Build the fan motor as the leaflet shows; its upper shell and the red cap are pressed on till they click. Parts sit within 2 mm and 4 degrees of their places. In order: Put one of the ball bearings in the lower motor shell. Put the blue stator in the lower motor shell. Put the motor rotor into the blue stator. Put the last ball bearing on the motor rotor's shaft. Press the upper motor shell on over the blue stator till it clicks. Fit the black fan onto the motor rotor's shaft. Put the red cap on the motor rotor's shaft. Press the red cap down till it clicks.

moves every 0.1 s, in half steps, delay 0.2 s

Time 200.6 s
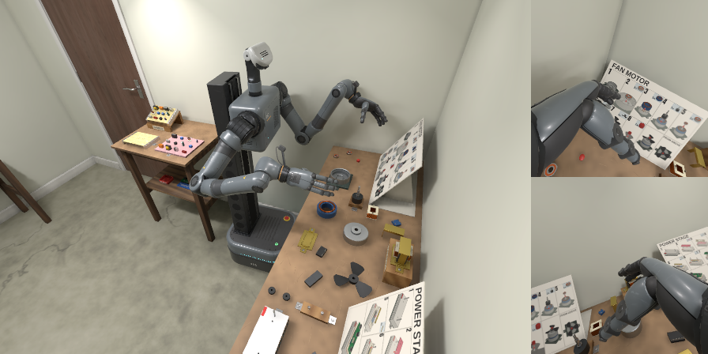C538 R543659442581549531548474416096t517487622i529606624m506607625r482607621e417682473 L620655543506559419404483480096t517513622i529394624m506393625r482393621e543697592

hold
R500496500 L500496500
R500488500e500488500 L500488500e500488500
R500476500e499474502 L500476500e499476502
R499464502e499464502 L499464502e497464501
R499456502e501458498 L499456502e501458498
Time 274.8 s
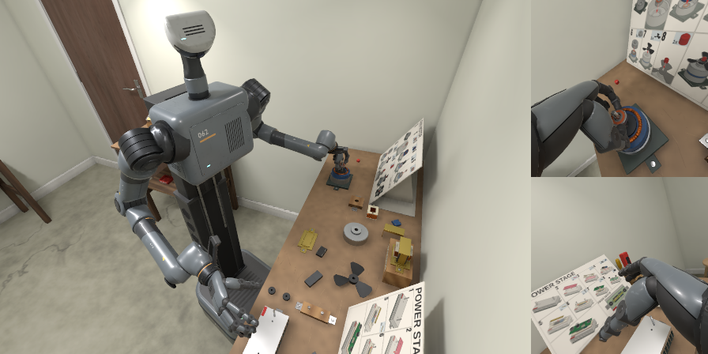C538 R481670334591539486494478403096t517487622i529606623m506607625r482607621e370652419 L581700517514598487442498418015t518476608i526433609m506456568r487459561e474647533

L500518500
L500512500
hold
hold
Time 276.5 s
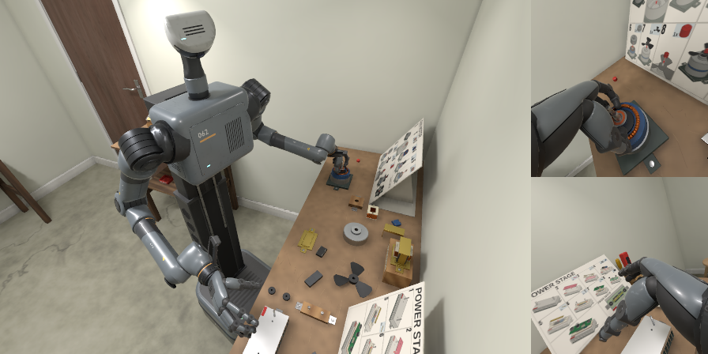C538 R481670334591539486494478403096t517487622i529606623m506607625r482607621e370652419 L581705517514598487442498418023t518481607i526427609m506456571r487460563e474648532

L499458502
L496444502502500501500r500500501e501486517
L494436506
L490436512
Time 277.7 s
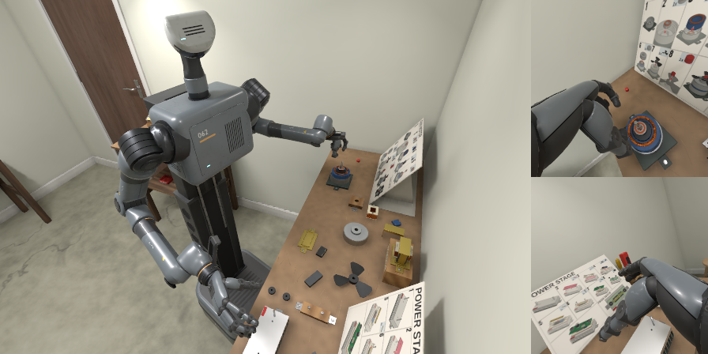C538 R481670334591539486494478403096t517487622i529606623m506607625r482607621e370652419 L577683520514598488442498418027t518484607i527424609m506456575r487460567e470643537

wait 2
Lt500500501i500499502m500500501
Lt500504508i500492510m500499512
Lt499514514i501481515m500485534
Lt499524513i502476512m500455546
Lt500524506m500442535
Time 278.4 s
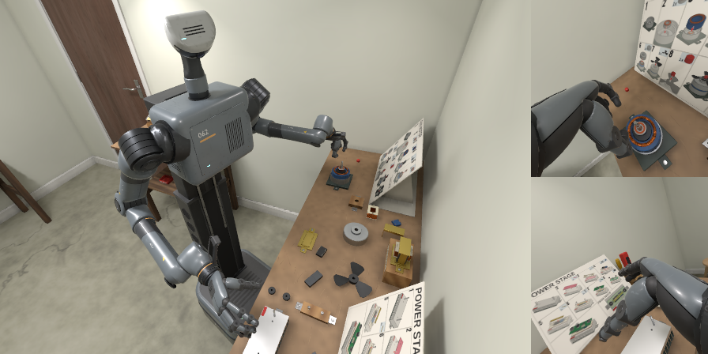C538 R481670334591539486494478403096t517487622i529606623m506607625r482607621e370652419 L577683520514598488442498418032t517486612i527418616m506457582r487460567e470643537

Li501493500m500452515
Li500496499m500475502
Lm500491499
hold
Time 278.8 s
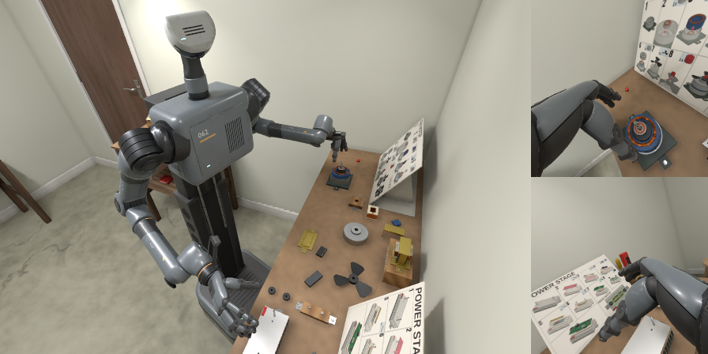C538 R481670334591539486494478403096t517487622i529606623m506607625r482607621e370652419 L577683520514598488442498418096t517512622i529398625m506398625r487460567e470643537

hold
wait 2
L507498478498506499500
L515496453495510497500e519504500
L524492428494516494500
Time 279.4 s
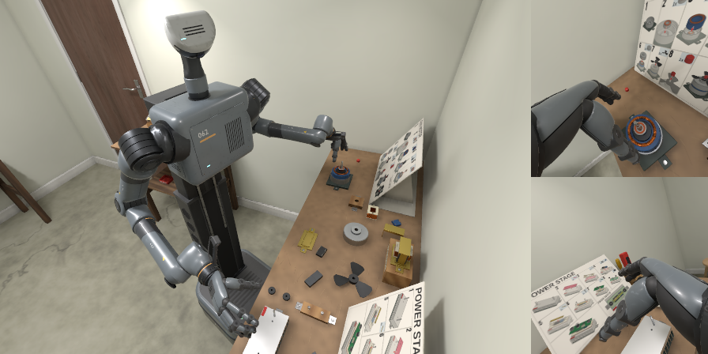C538 R481670334591539486494478403096t517487622i529606623m506607625r482607621e370652419 L577683520514598488442498418096t517513622i529395624m506393624r487460567e470643537

L530492410493520493500
L531492401490522494500
L528496399490524494500e540516485
L521502398491524492500e535514486
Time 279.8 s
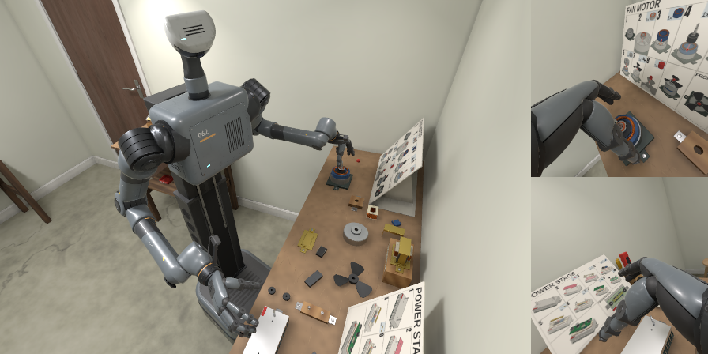C538 R481670334591539486494478403096t517487622i529606623m506607625r482607621e370652419 L582682506516597482434497425096t517513622i529395624m506393624r487460567e476645535

L514506398489524491500e528516482
L504514396489524491500e520518479
L494522397489524491500e511516479
L484530401490524494500e502516478
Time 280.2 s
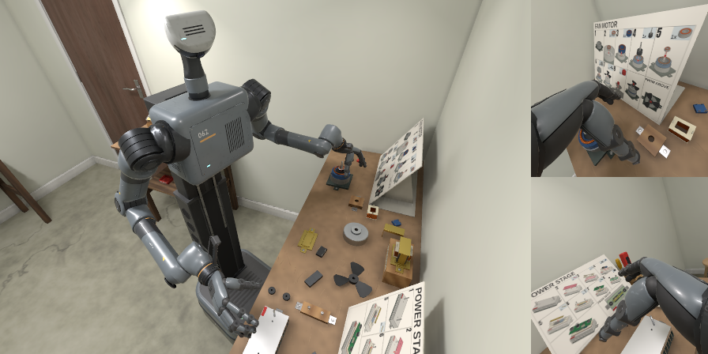C538 R481670334591539486494478403096t517487622i529606623m506607625r482607621e370652419 L587682483517595473421496439096t517513622i529395624m506393624r487460567e484649532

L477536405490524494500e497514479
L473540408489522491500e494514480
L469540410489522491500
L468540412490522494500
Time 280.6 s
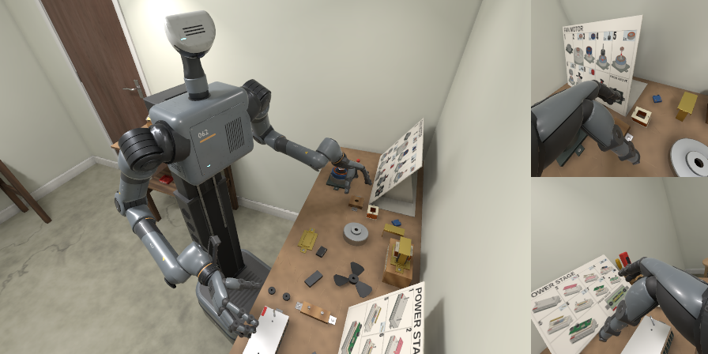C538 R481670334591539486494478403096t517487622i529606623m506607625r482607621e370652419 L584688461516592463411497454096t517513622i529395624m506393624r487460567e486652527

L470540415492522495500
L477532431492518495500
L483522452493512496500
L492512476497506498500e503502495
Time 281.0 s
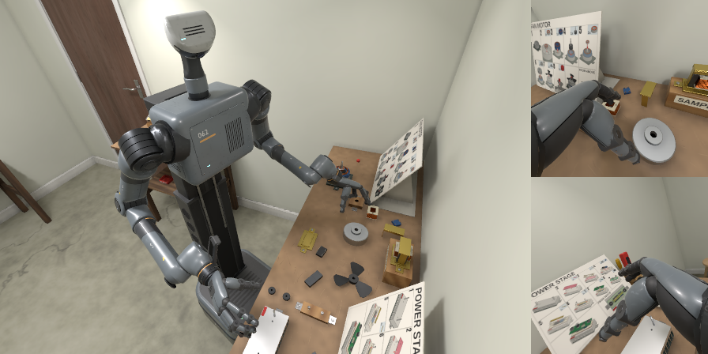C538 R481670334591539486494478403096t517487622i529606623m506607625r482607621e370652419 L577697441514588455405500470096t517513622i529395624m506393624r487460567e484656521

L497504493
hold
hold
L500500500
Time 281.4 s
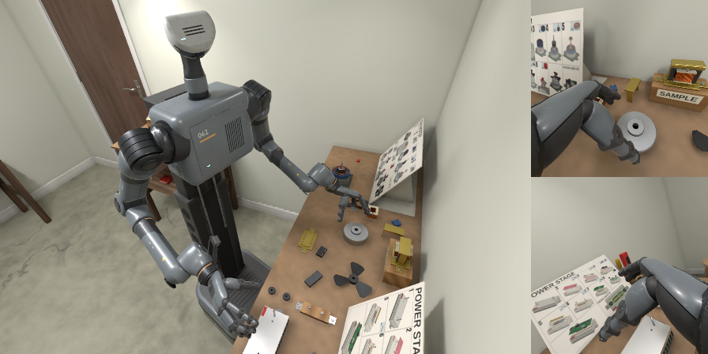C538 R481670334591539486494478403096t517487622i529606623m506607625r482607621e370652419 L575700434513587452403501475096t517513622i529395624m506393624r487460567e484657519

hold
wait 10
L501520491
L504542482
L507552474
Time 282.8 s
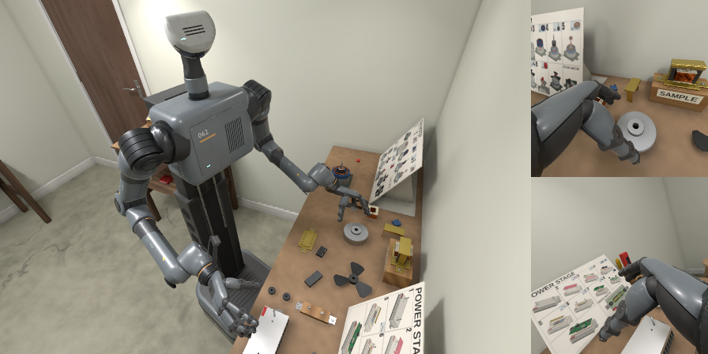C538 R481670334591539486494478403096t517487622i529606623m506607625r482607621e370652419 L575700434513586452403501475096t517513622i529395624m506393624r487460567e484657519

L506552471
L504548474
L504538482e508508479
L502520489
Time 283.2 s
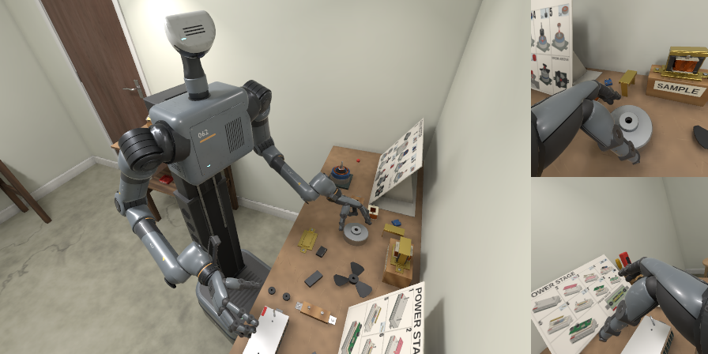C538 R481670334591539486494478403096t517487622i529606623m506607625r482607621e370652419 L576711429513587452403501475096t517513622i529395624m506393624r487460567e485660513

hold
hold
hold
hold
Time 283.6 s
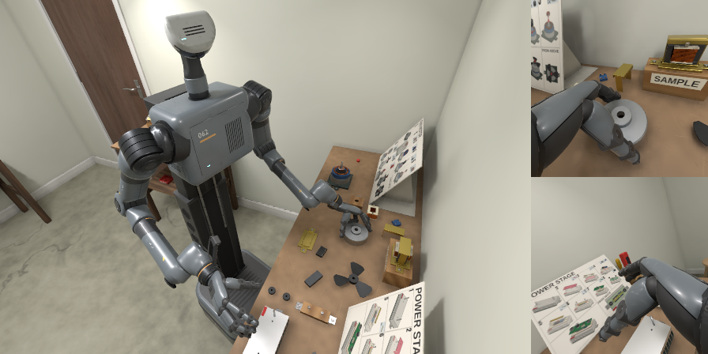C538 R481670334591539486494478403096t517487622i529606623m506607625r482607621e370652419 L577716427513587452403501475096t517513622i529395624m506393624r487460567e486661510

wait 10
Lt500490502i500503501m500504500
Lt500489502i499509501m500509500
Lt500490501i499511500m500512500
Lt500498501i500499500m500507501
Lt500483503i500504502r500500499
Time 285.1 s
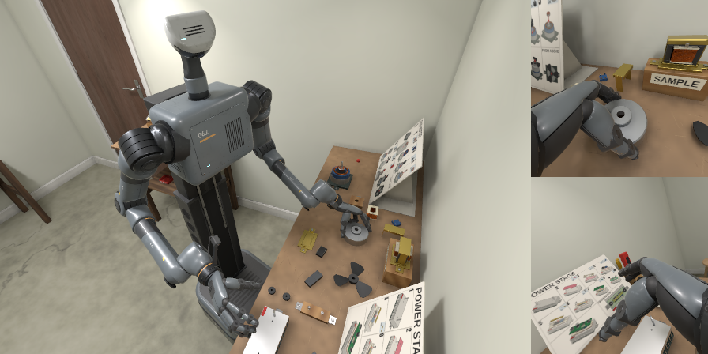C538 R481670334591539486494478403096t517487622i529606623m506607625r482607621e370652419 L577716427513587452403501475093t517508623i529399625m506398624r487460567e486661510

Lt501469502i499512503m500511501r500500497
L500496500t501460500i499519503m500517500
L502484501500500500500t502462500i499518503r500500497
L502468501t503463500i499517503m500518500r500500497
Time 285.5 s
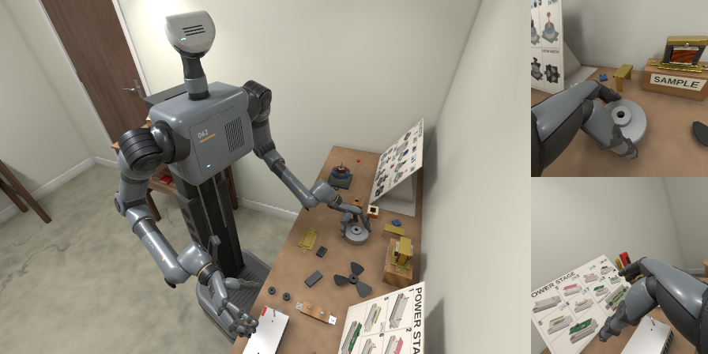C538 R480670334591539486494478403096t517487622i529606623m506607625r482607621e370652419 L577716427513586452403501475091t516506623i529398625m506398625r487460565e486661510

L501456503i499514502m500519500r500500497
L500456500i500506501m500523500r500500497
L498472499t503466499i501500500m500525499r500500497
L500488500
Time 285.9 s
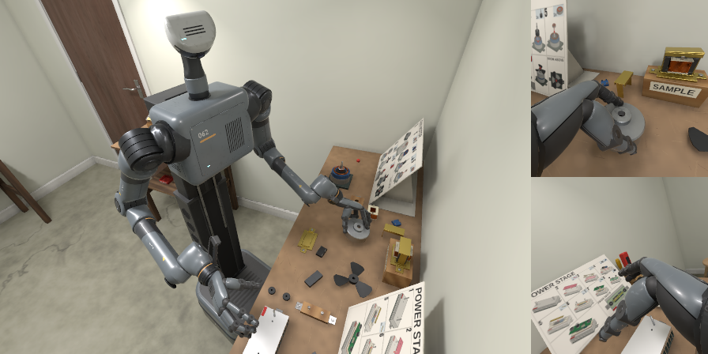C538 R481670334591539486494478403096t517487622i529606623m506607625r482607621e370652419 L577708427513586452403501475081t517501624i527412628m506395625r487459562e486660511

L500496500
Lt500467499i501500500r500499497
L500502500498500499500
L498508503491500492500
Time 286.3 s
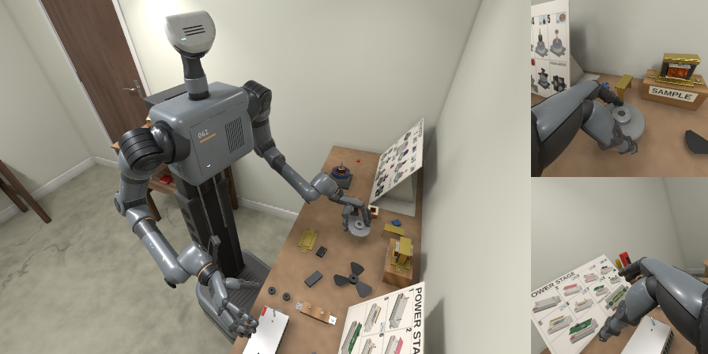C538 R481670334591539486494478403096t517487622i529606623m506607625r482607621e370652419 L577706427513587452403501475081t518501624i527411628m506395625r487459560e486660512

L496514507483500485500e468498506
L494518510480500483500i501500500m500526499r500499498e455498500
L494520510480500483500e449502487
L495520508483498485500t499467499i501500500e458502481
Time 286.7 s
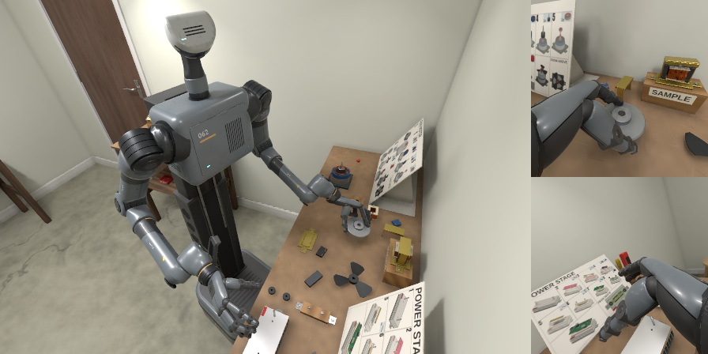C538 R481670334591539486494478403096t517487622i529606623m506607625r482607621e370652419 L576708427519581445403506475081t518501624i527411628m506395625r487458558e483660512

L495520504489500491500i501500500e475502484
L496520500i501500500e491502492
L498516499498500499500i502500499e502502497
Li502499499e504500500
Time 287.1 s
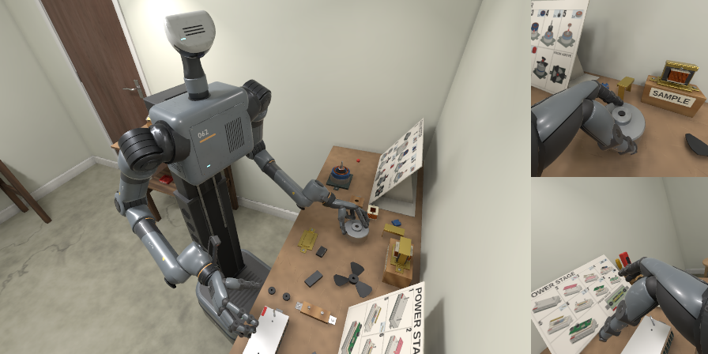C538 R481670334591539486494478403096t517487622i529606623m506607625r482607621e370652419 L575713428526573437404512475081t517501624i527411628m506395625r486457557e474660510

Li502499499
Li502499499
L500500500t499466499i502499499
L500500500i502499499
Lt499476501i501499500m500518501
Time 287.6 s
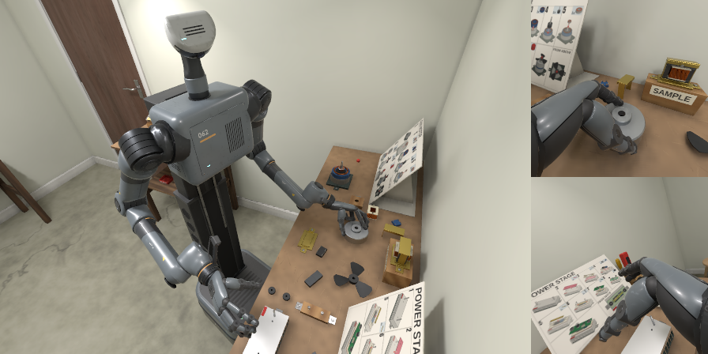C538 R481670334591539486494478403096t517487622i529606623m506607625r482607621e370652419 L575714428526573437404512474081t517501624i527411628m506395625r486457557e474660509

Lt500493501m500505501r500500499
Lt501500500m500499500r500500499
Lt501501500i500499500m500499500r500500501
Lt500502500i500498500r500500501
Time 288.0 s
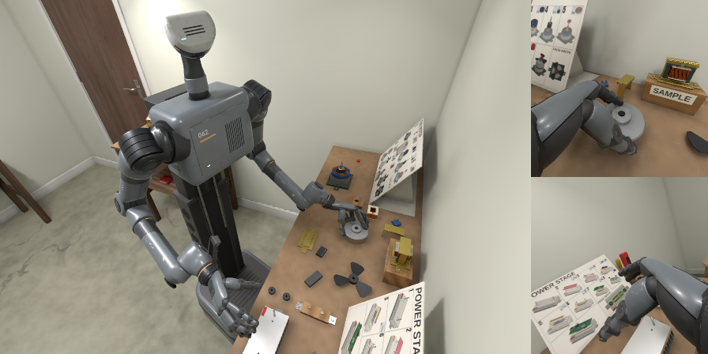C538 R481670334591539486494478403096t517487622i529606623m506607625r482607621e370652419 L575714428526573437404512474082t516501624i527410628m506395625r486457557e474661509

Lt500502500i500497499
Lt500507499i501495499r500501502
Lt500508498i501490498r500502504
Li501487497r500502506
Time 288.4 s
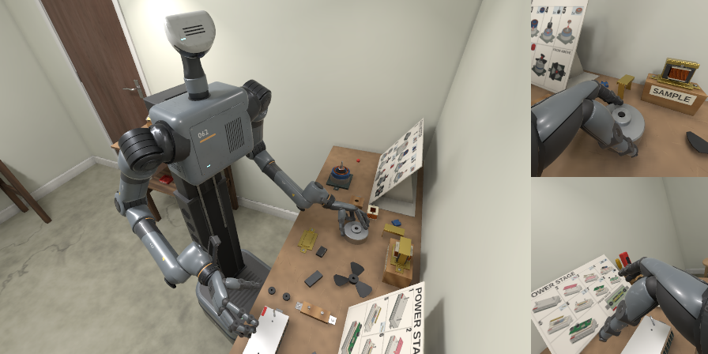C538 R481670334591539486494478403096t517487622i529606623m506607625r482607621e370652419 L575714428526573437404512474087t517505624i527410628m506393625r486457558e474660509

Li501489497r500502506
Li501493498
Li500496499r500500503
hold
